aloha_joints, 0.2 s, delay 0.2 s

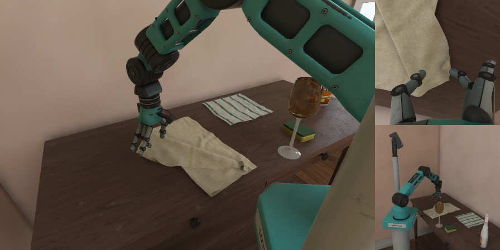R joints -57 52 83 1 45 -92, 333 474 71, 1 -1 -100, -86 52 -1, 43, tips 0 -30 122, 19 83 111, 0 28 123, -19 80 114. Camera -189 307 452, 85 10 -52, 10 -99 -3
[-0.994, 0.906, 1.451, 0.016, 0.788, -1.614, 0.41, 0.000, -0.030, 0.122, 0.019, 0.083, 0.111, 0.000, 0.028, 0.123, -0.019, 0.080, 0.114]

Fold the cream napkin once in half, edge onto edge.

[-1.024, 0.993, 1.286, 0.010, 0.860, -1.608, 0.41, 0.000, -0.030, 0.122, 0.019, 0.086, 0.108, 0.000, 0.028, 0.123, -0.019, 0.084, 0.111]
